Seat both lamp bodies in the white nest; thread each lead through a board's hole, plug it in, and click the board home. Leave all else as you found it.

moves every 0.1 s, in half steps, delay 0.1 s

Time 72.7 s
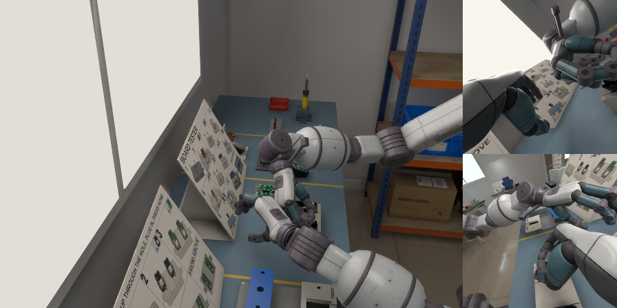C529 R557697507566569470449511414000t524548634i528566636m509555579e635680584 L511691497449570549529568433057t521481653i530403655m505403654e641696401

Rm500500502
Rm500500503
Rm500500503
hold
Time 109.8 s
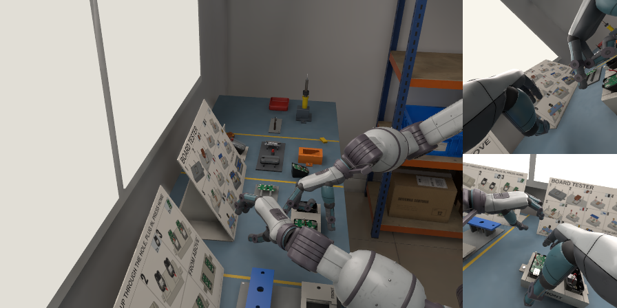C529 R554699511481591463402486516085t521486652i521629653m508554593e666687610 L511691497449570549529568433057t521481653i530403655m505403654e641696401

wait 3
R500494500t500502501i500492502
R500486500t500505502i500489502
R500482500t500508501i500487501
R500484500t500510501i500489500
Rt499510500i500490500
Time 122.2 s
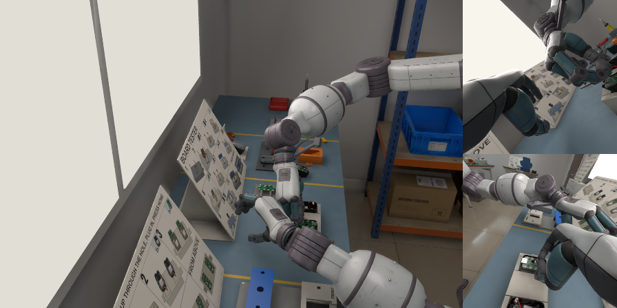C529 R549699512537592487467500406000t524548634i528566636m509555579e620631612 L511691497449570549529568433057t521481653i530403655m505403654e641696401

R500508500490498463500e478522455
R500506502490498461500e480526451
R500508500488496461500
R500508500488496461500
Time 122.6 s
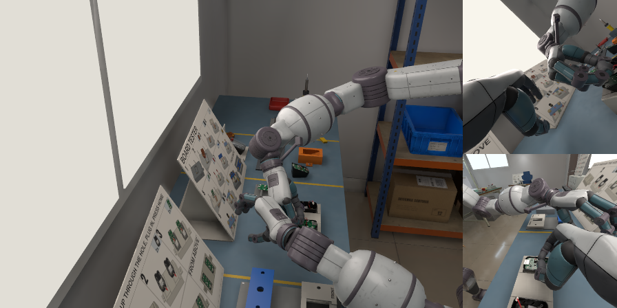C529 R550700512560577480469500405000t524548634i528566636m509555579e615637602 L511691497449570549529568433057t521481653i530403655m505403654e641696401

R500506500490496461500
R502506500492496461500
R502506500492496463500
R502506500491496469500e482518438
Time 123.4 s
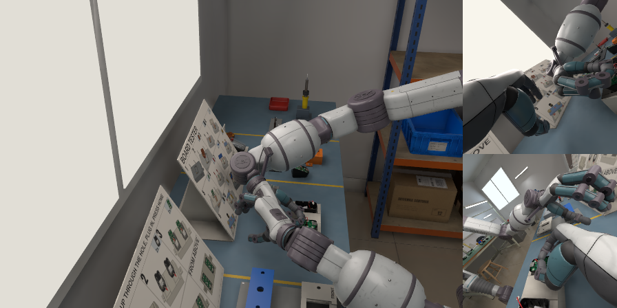C529 R552700512587543475472500404000t524548634i528566636m509555579e610645582 L511691497449570549529568433057t521481653i530403655m505403654e641696401

R502500500500498500500
R500500500
hold
Rt501505497i501495497
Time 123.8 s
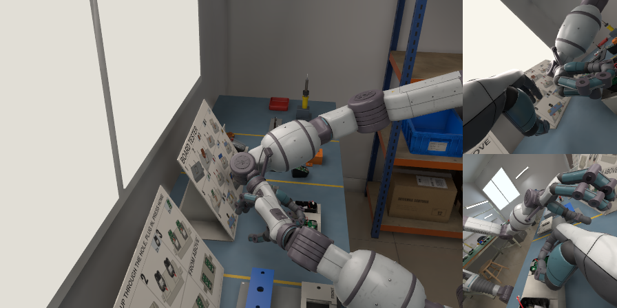C529 R552700512587543476473500404000t524548634i528566636m509555579e610645581 L511691497449570549529568433057t521481653i530403655m505403654e641696401

Rt500502499i500498499
Rt500499500i500501500
hold
Rt500498500i500502500
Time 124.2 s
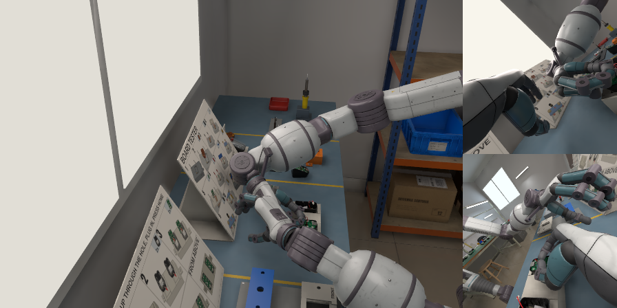C529 R552700512587543476473500404000t524547634i528566636m509555579e610645581 L511691497449570549529568433057t521481653i530403655m505403654e641696401

Rt500496500i499506500m500499506
Rt500493500i499508500m500498509
Rt500493500i499508500m500499509
Rt500497500m500500507
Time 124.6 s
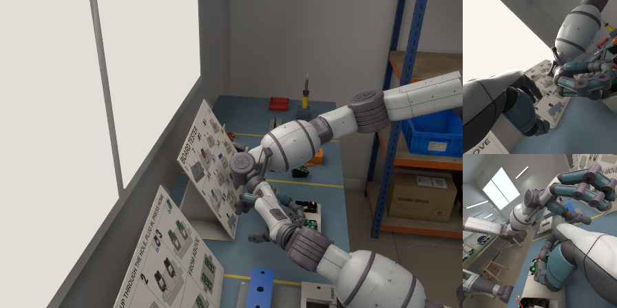C529 R552700512587543476473500404001t524542634i527573636m509554586e610645581 L511691497449570549529568433057t521481653i530403655m505403654e641696401

Rm500501505
hold
hold
hold
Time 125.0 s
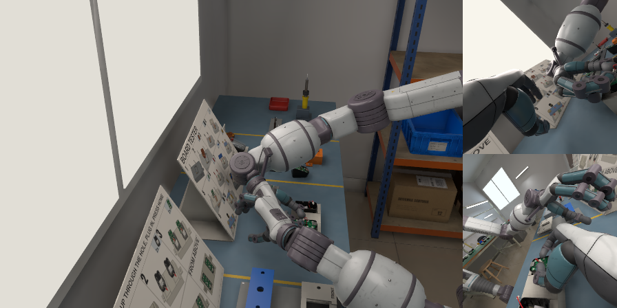C529 R552700512587543476473500404005t524540634i526577636m509554592e610645581 L511691497449570549529568433057t521481653i530403655m505403654e641696401

Rm500500501
hold
hold
R500500500500500502500
R500498500501500508500
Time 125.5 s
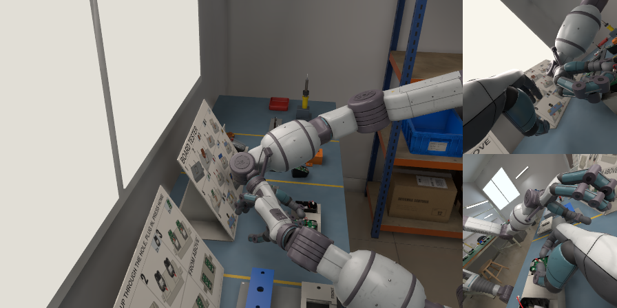C529 R552700512587543476473500404005t524540634i526577636m509554593e610645581 L511691497449570549529568433057t521481653i530403655m505403654e641696401

R500494500505502517500
R500490500506502527500
R500486502507502533500
R502488502510502537500e517466568
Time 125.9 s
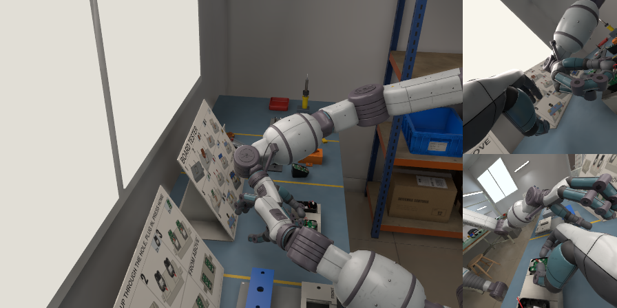C529 R551699512578559478473500404005t524540634i526577636m509554593e612641591 L511691497449570549529568433057t521481653i530403655m505403654e641696401

R502488500510502537500e517462566
R500486500508502537500
R502490500508504537500
R502488500508504537500
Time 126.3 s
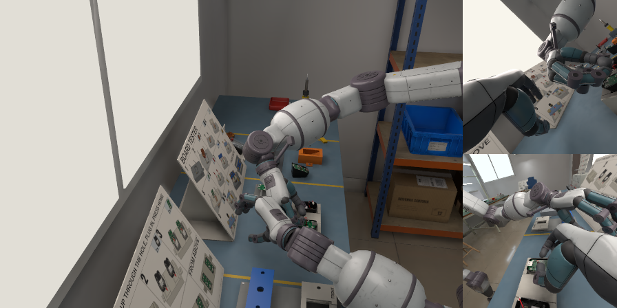C529 R551698512559578482471500404005t524540634i526577636m509554593e616634604 L511691497449570549529568433057t521481653i530403655m505403654e641696401

R504490499508502537500
R504492499508502537500e520470547
R502492500508502537500
R502492500510502535500
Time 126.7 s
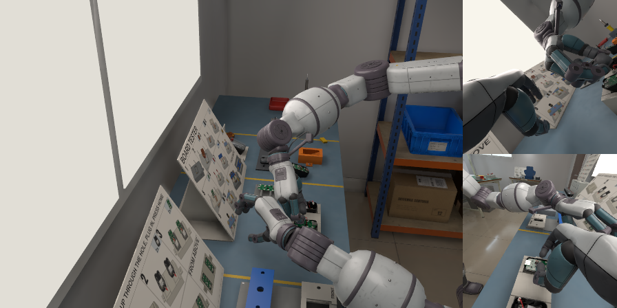C529 R551696512536592488470499405005t524540634i526577636m509554593e620628614 L511691497449570549529568433057t521481653i530403655m505403654e641696401

R504494499510502535500
R504492499508502537500
R506496499508502537500e518470534
R506496499508502537500
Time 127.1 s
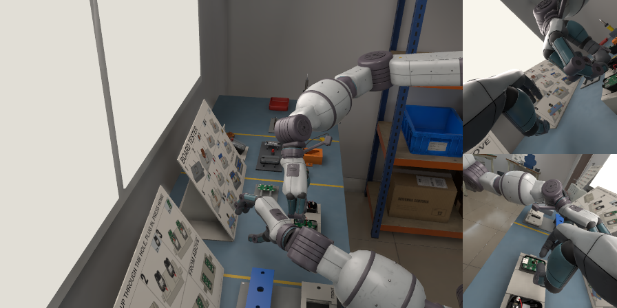C529 R551696512511599495469498405005t524540634i526577636m509554593e624623621 L511691497449570549529568433057t521481653i530403655m505403654e641696401

R504496497508500537500
R504496497510500537500
R504498499510502535500e511478518
R504498497507502529500
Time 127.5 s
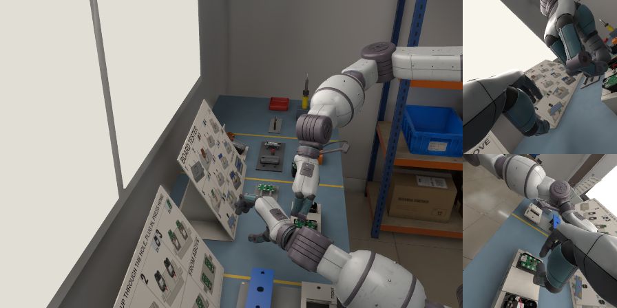C529 R550695512485599502469497405005t524540634i526577636m509554593e627618626 L511691497449570549529568433057t521481653i530403655m505403654e641696401

R504498497504500524500
R502500500502500514500
hold
R500500500
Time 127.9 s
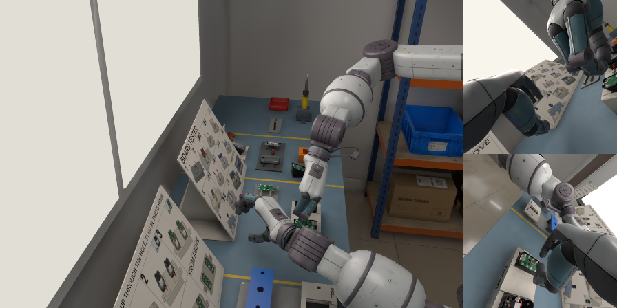C529 R550695512474597504469496405005t524540634i526577636m509554593e628618627 L511691497449570549529568433057t521481653i530403655m505403654e641696401

hold
hold
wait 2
R504504499502500514500t500501499i500499499
R508508499505500528500t501503498i501497498m500500498
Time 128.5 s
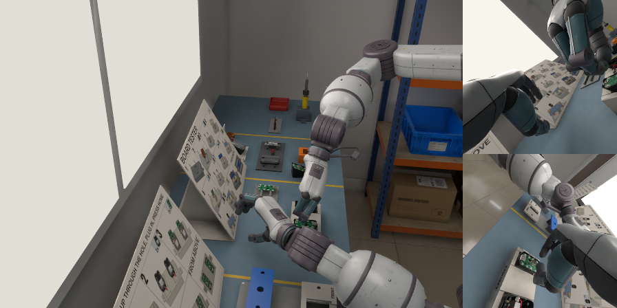C529 R550695512471596505469495405005t524540634i526577635m509554593e629619628 L511691497449570549529568433057t521481653i530403655m505403654e641696401

R512512500505500534500t500501500i500499500m500500499
R512510500505500532500t500502499i500498499m500500499e529544514
R508510501505500528500t500504499i500496499m500500496e526544510
R502512500504500524500t501506498i501495498e521542507
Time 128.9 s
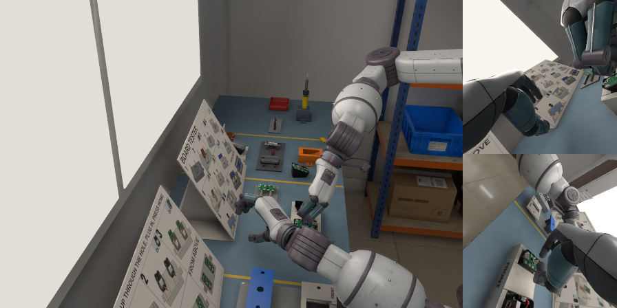C529 R551697512451587508471493405001t524543632i527574634m509554591e635627631 L511691497449570549529568433057t521481653i530403655m505403654e641696401

R498516500t500499501i500501501m500500502
R496510499m500500503
R496504501
R500504500m500500502
